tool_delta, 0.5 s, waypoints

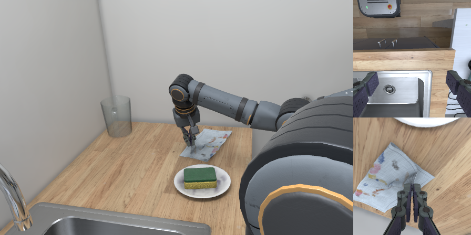R 19 486 905, 7 95 32, -97 14 -19, 1. L 65 310 105, 0 100 0, -24 0 -97, 106. Camera 546, -2 40 92, 100 6 0

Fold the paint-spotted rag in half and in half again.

R504425474474506498499 L501500500500500500500
